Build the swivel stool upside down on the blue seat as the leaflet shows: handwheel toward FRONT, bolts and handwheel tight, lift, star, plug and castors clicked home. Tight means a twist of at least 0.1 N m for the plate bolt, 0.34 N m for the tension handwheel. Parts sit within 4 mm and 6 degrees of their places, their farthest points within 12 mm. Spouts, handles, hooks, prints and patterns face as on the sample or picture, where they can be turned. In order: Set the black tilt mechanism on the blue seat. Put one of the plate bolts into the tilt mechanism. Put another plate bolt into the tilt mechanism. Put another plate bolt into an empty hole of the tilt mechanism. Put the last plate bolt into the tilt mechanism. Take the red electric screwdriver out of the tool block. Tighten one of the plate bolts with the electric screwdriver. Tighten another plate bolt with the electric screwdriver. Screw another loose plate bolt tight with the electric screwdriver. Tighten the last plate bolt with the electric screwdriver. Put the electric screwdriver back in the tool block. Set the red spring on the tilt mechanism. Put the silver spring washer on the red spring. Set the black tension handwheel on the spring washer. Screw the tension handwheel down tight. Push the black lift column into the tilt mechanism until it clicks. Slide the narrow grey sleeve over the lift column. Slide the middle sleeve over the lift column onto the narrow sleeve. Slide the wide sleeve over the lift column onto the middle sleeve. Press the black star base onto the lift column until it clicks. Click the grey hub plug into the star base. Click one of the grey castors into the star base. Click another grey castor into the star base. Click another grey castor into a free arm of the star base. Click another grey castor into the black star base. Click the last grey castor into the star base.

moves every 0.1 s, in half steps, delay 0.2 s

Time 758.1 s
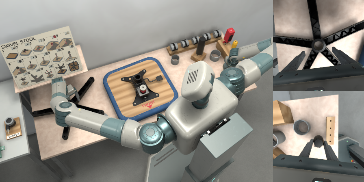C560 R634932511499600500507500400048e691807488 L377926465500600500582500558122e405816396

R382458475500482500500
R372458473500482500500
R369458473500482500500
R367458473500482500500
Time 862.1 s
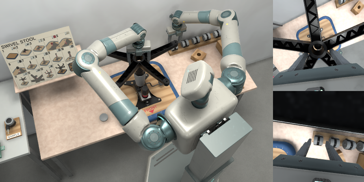C560 R553920582498600505595500532064e618815533 L492853492500600500600500507096e436764431

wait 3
L499494496
L499498494502502500500
L499502494
L499510494
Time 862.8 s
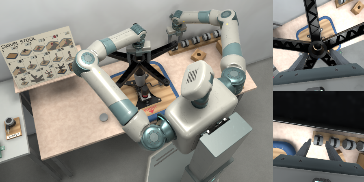C560 R553920582498600505595500532064e618815533 L492853492500600500600500507096e435764431

L501518496
L501524496
L501528496
L501528496502500500500
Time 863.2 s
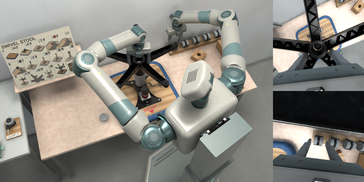C560 R553920582498600505595500532064e618815533 L492857491500600500600500506096e435766432

L500528498e503520510
L501528496e503520510
L501528496e503520510
L501528496e501522510
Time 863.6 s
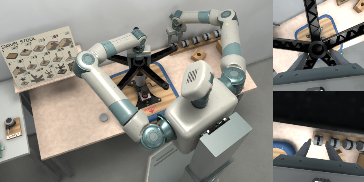C560 R553920582498600505595500532064e618816533 L492863491500600500600500506096e435770433

L500526498e501522510
L499528496e503522510
L501532496e503524510
L501532496e501522508
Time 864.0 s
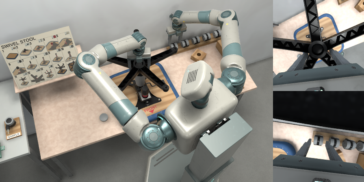C560 R553920581498600506595500532064e617815533 L492866491500600500600500506096e435772434

Le501522508
hold
hold
L501522496
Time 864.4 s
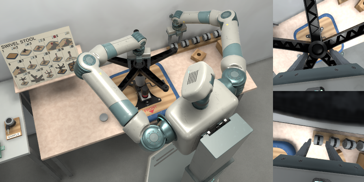C560 R553920581498600505595500532064e617816533 L492866491500600500600500506096e435772434

L501510496
L501500496
L501490496
L501488496
hold
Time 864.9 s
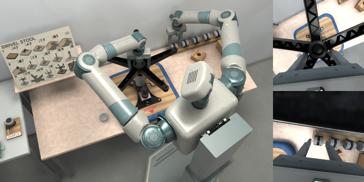C560 R553920582498600505595500532064e617816533 L492866491500600500600500506096e435772434

hold
hold
hold
L500496498500500500527
hold
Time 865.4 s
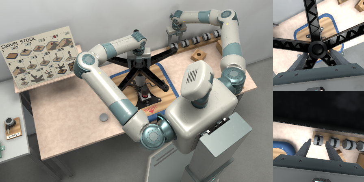C560 R553920582498600505595500532064e618815533 L492866491500600500600500506096e435772434

L492490497
L495484495
L497470495e507480497
L499452496
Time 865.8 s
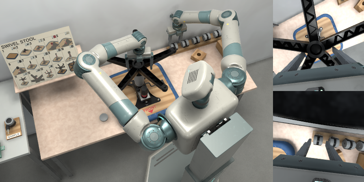C560 R553920581498600505595500532064e618816533 L492865491500600500600500506123e435771433

L499436494
L492430489
L473436480
L451448465
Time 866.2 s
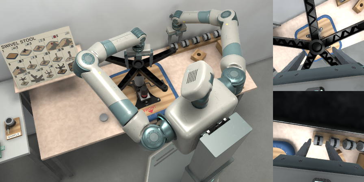C560 R553920582498600505595500532064e618816533 L492855491500600500600500506123e435765431

L425464449e447484432
L407478434500500500460
L394486424500500500460
L388492421500500500473
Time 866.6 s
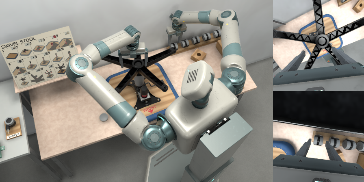C560 R553920582498600505595500532064e617816533 L480848484500600500600500506102e427761419

L386494419e433512393
L386496421e439514392
L386496421e445516391
L388500421e449524392
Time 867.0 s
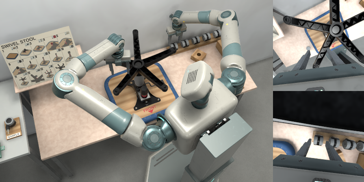C560 R553920581498600505595500532064e618816533 L461847470500600501600500506075e414763400

L394512424e456530399
L401528431
L416550441
L432572452
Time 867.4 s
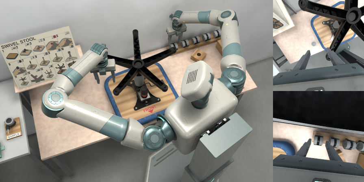C560 R553920581498600505595500532064e617816533 L442849458500600501600500506075e406768381

L451594465
L467612475e483558489
L482624485e488560510
L491630491e491560521
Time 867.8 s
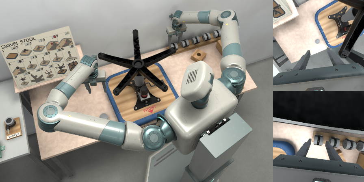C560 R553920581498600505595500532064e617816533 L432864451500600500600500506075e401778373

L497632495e494564529
L501634496
L502634498
L502634498
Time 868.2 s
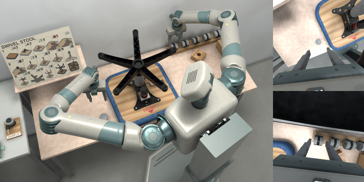C560 R553920581498600505595500532064e618816533 L430887450500600500600500506075e400788377

L500634498e503574537
Re492506501 L501634496e507574537
L500632498e509572538
L500628498
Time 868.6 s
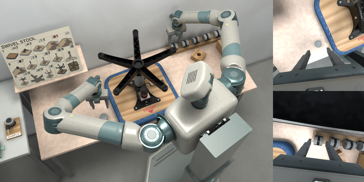C560 R553920581498600505595500532064e618816533 L431911450500600500600500506075e400801382

L500610498
L500590498
L502560498
L502534498
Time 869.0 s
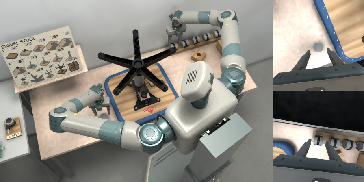C560 R553920581498600505595500532064e618816533 L430932450500600500600500506075e402813387

L500514498
hold
hold
hold
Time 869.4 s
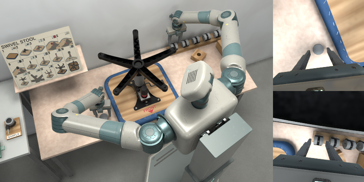C560 R553920581498600505595500532064e618816533 L431936450500600500600500506075e402817388

L501504496
L499510496
L499522496500498500500
L499530496
L501528496e506534501
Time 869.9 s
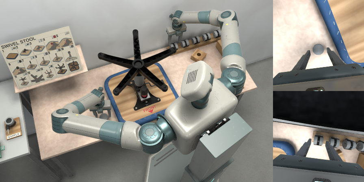C560 R553920581498600505595500532064e618816533 L430938450500600500600500506075e402818388

L500520498e505532497
L500510498e503524494
hold
hold
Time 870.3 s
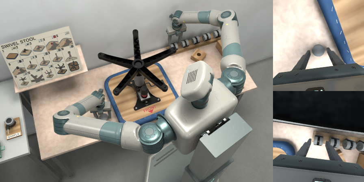C560 R553920581498600505595500532064e618816533 L430943449500600500600500507075e403822387

hold
L500498498500500500460
L500498498500500500460
L500498498500500500460
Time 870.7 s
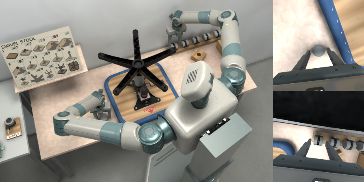C560 R553920581498600505595500532064e618816533 L430943449500600500600500507075e403823387

L500498498500500500490
L500498498500500500490
L500498498500500500490
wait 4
L502496498
L502492498
L502484498
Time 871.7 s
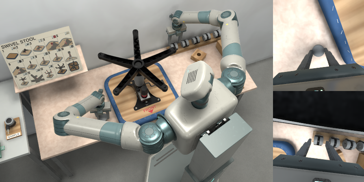C560 R553920581498600505595500532064e618816533 L430943449500600500600500507054e403823387

L500476498
L500462498
L500446498
L500420500
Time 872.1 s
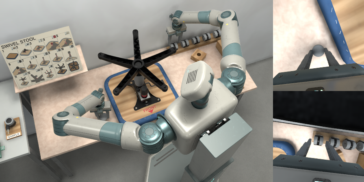C560 R553920581498600505595500532064e618816533 L430939449500600500600500507054e402821386

L502400500e488440484
L504382501
L510372503
L515368508
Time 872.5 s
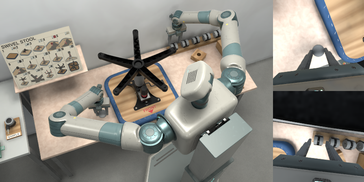C560 R553920581498600505595500532064e618816533 L430923450500600500600500507054e400812382

L519368511e499430496
L521368511e502426502
L520366513
L522364513
